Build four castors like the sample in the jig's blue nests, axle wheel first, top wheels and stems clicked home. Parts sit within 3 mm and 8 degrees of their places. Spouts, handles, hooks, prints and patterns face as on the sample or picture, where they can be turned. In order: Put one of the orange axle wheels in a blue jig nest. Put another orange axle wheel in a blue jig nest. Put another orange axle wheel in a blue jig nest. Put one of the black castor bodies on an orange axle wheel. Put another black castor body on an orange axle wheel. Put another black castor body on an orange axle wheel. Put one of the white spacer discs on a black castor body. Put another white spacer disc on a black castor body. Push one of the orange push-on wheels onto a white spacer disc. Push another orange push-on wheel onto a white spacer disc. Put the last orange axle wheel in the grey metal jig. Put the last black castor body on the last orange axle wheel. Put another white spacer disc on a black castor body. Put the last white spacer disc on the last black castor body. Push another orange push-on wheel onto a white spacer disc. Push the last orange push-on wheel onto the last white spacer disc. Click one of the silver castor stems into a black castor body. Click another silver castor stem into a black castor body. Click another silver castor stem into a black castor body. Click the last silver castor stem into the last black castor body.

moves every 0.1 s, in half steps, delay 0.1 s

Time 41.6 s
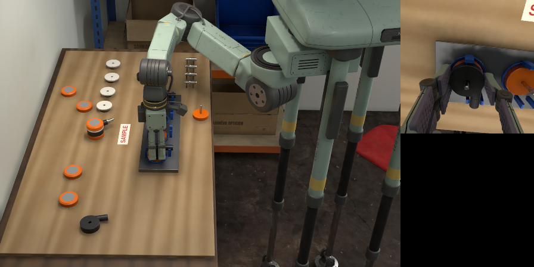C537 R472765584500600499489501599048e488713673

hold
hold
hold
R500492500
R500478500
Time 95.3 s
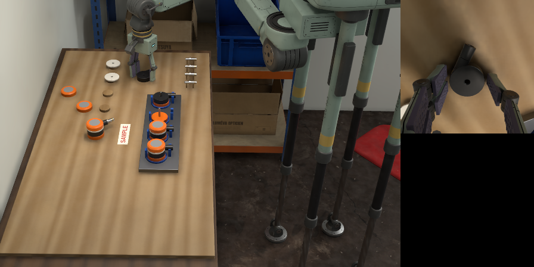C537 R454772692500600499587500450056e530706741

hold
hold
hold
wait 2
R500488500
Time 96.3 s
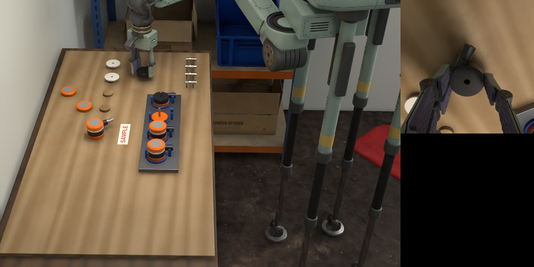C537 R455766692500600499586500449047e531704741

R516438439501520498500e477488484
R523462416501526498500e470484479
R526486404500528500500e462494477
R526500399500528500500e454506476
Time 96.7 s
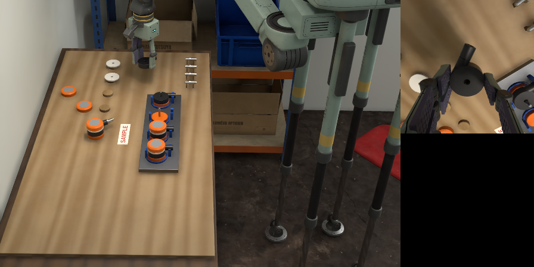C537 R458752680500600500579500439047e527699737

R525502401500528500500e455498469
R527500402498530499500e450500465
R527498402498530499500e447506463
R526500399498530499500e444500455
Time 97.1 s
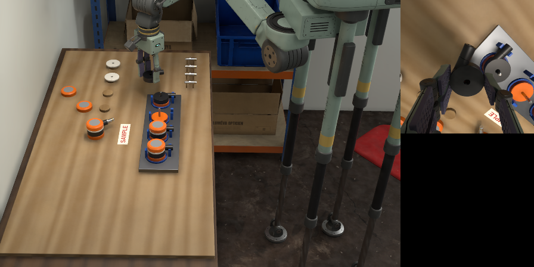C537 R463752659500600501564500423047e517699731

R526502399500530500500e439508451
R526500406500526500500e443506448
R523500416500520500500e455494447
R516500439500512500500
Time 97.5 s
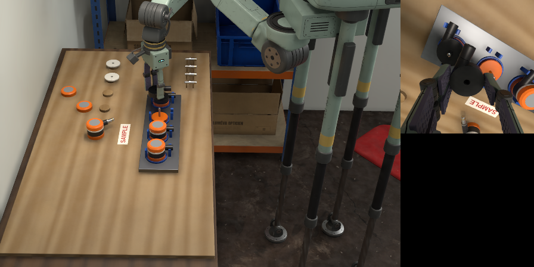C537 R469752638500600501547500411047e505699720

R509500462
R503500484497502501500
hold
hold
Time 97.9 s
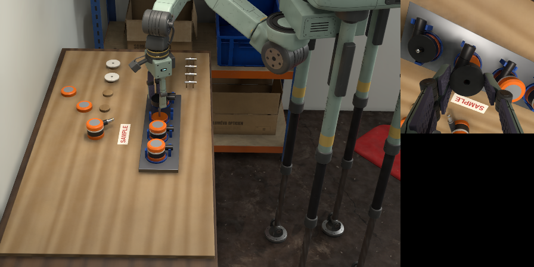C537 R471753628500600500541500409047e500697713

R500510500
R501522498
R499526497
R498524499
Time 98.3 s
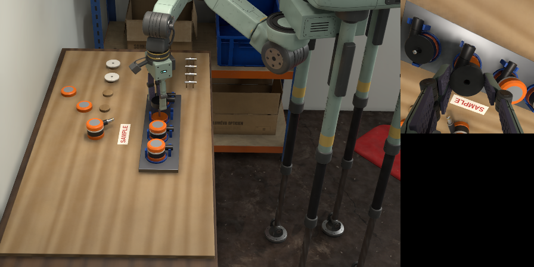C537 R471755628500600500541500409047e500698714

R500530500
R500536500
R500536500
R500526500
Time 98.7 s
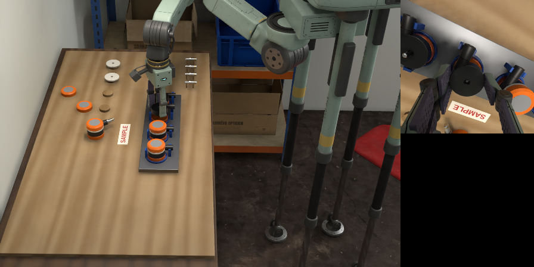C537 R471761628500600500541500409047e499701714

R500514500
hold
R500500500
hold
R500500500500500500511
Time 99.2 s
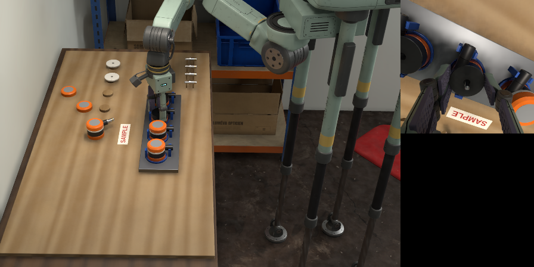C537 R471765628500600500541500409047e499702714

hold
hold
hold
R500498500
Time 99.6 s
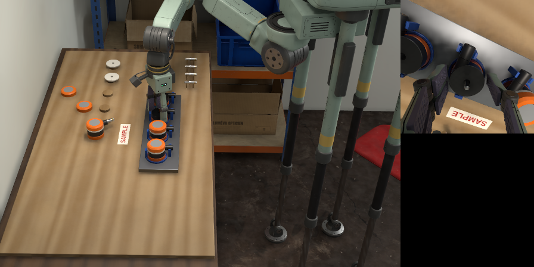C537 R471765628500600500541500409058e499702714

R500486500
R498468504
R490446515500496500500
R480436528500486500500
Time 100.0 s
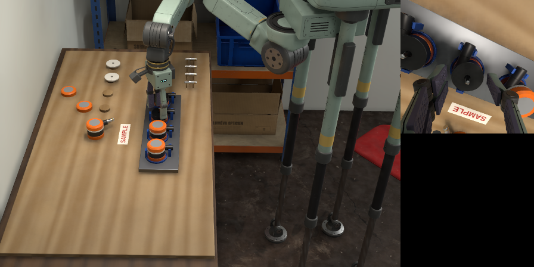C537 R471760629500600500542500409058e499701714

R468456544500464500500
R459482558501442498500
R458498560501430498500
R461500552500426500500
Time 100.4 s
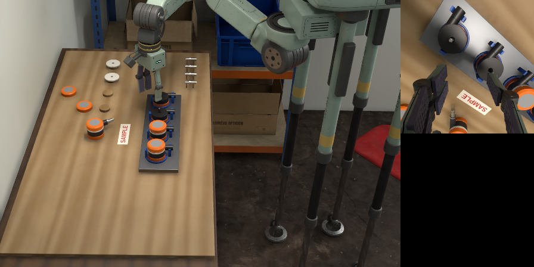C537 R464752639500600500568500426058e502702719

R465500550500426500500
R462502551502426501500e511516519
R463502549502426501500e516498517
R464500551499426502500
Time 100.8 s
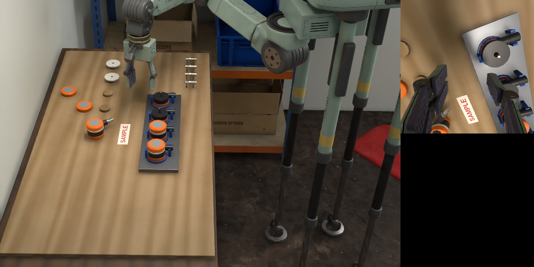C537 R456753650500600500596500472058e504708723

R464500551500426500500e512502512
R465500550502426501500e512492508
R463498549501426503500e509500509
R465500550499426502500e506510510
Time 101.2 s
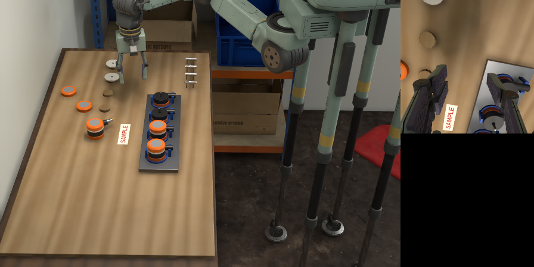C537 R448752660500600500596500526058e507708726

R464502551500426500500e508496506
R464500551500426500500e507492503
R463498549502426501500
R463500549502426501500
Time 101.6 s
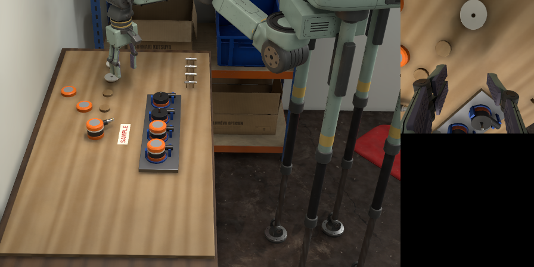C537 R440752671500600499569500572058e509708728

R463502549500426500500e500502500
R464504551500426500500e504490500
R463510553501430503500
R463520553501438503500
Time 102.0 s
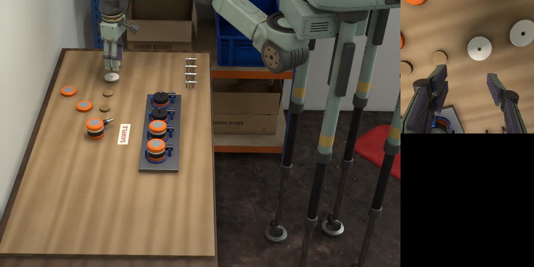C537 R432753682501600500522500598058e508709728

R473528538500460500500
R484530519500480500500
R495518506
hold
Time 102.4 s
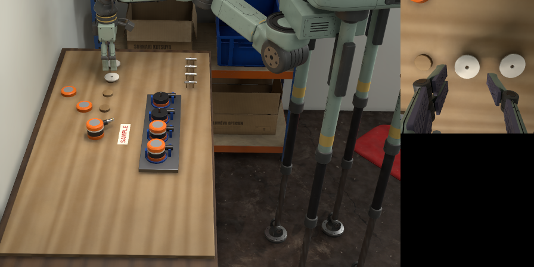C537 R427758689501600499496501600058e507713728

hold
hold
R500512500
R501526498
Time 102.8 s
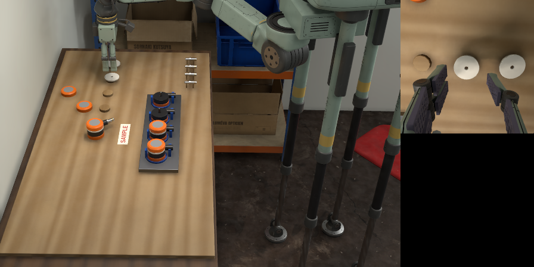C537 R428759689500600500496500600058e508714729

R503542499
R503550499
R501544498
R500526500
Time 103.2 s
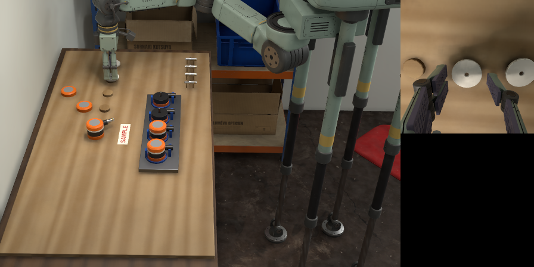C537 R428768689500600500496500600058e508717730

R500512500
hold
hold
R500500500500500500486
hold
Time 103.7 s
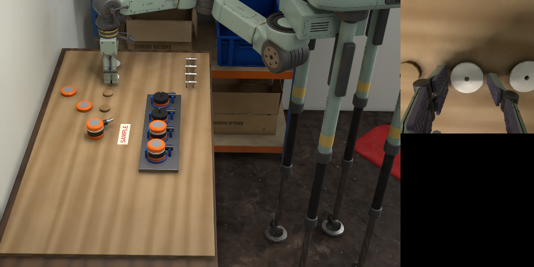C537 R428770689500600500496500600058e508719730

hold
hold
hold
hold
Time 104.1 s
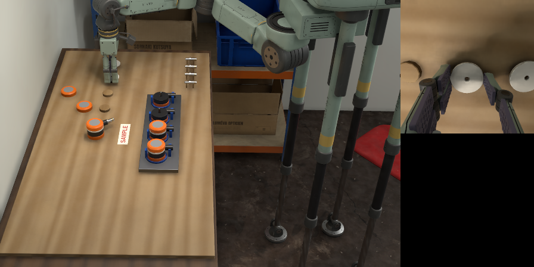C537 R428770689500600500496500600047e508719730

R500486500
R501470498
R504442495
R514424489
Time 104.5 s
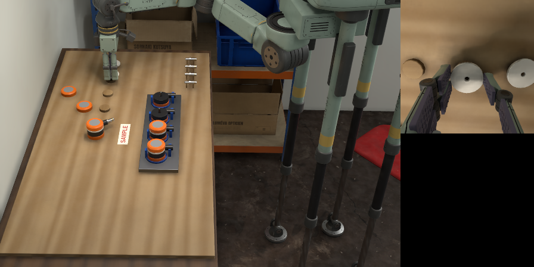C537 R428766689500600500496500600047e508718730

R535428468
R557446450500498500500
R570472438
R574492434499498497500
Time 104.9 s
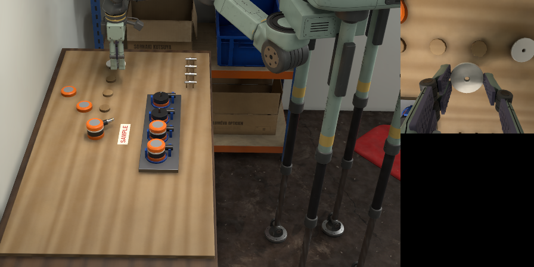C537 R437752681499600500496500600047e510710730

R578502431
R580502430499498497500
R578500431
R576502430
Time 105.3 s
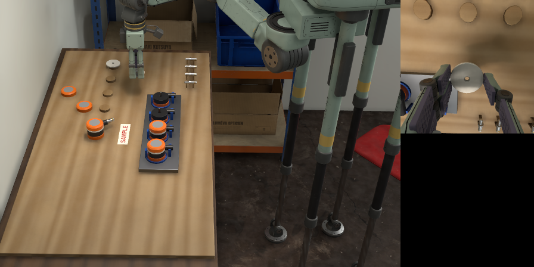C537 R454752666500600500494500600047e513708732

R575502432498498499500
R567502439
R550500455e497484492
R532500471e495488491
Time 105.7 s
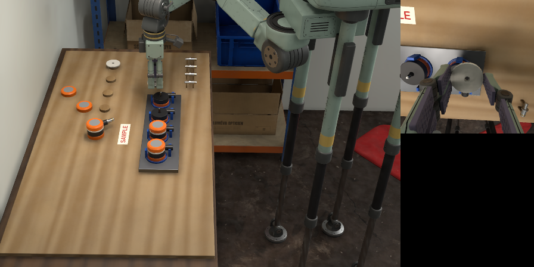C537 R468752653499600500493500600047e513706731

R516500485
hold
hold
hold
R502510501
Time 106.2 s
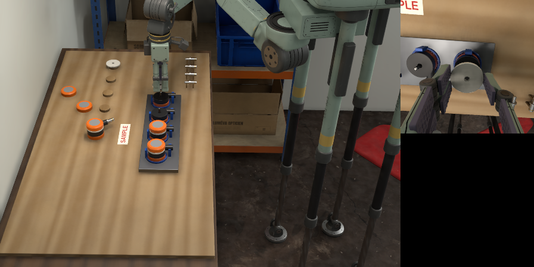C537 R471752650500600499493501600047e513705730

R502520501
R499524502
R499522502
R502522501
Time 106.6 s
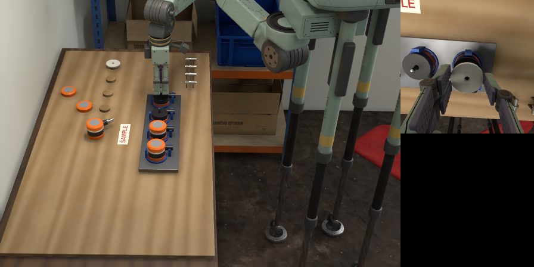C537 R471756650500600500493500600047e512706730

R500524500
R500522500
R500516500
R500508500
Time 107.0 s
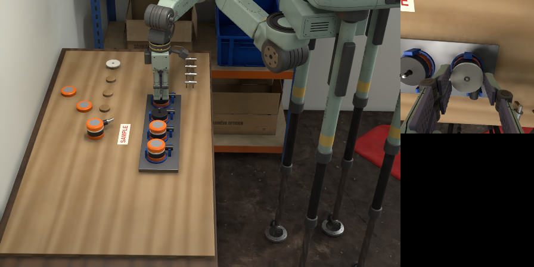C537 R471760650500600499493501600047e512709731

hold
R500500500
hold
R500500500500500500511
hold
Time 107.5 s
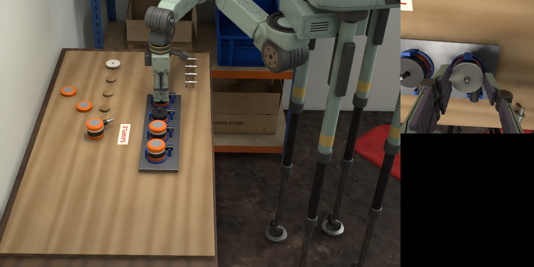C537 R471762650500600499493501600047e512709731

hold
hold
R500498500
R500486500
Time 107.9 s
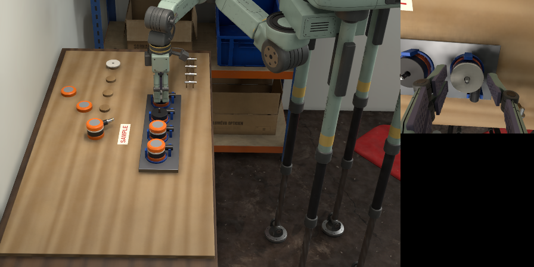C537 R471762650500600499493501600058e512709731

R498472504
R483458521
R468456544
R450472567
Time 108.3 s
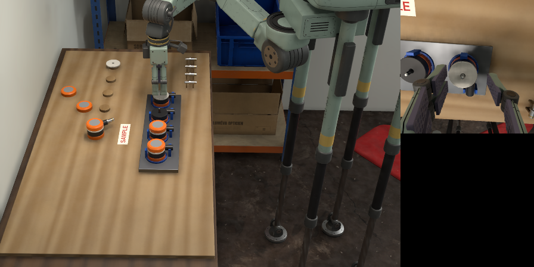C537 R469755653500600499493501600058e513707731

R439488580
R434500586
R436502587502502501500
R435500589
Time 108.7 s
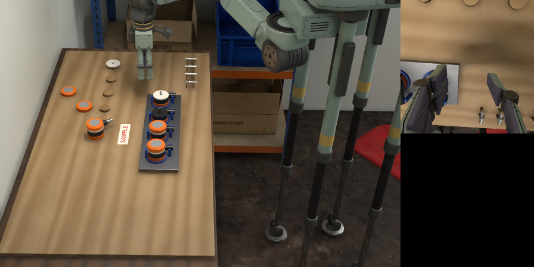C537 R456752670500600499493501600058e517709735

R436500587502502501500
R434502586
R433502588
R434500586502502501500
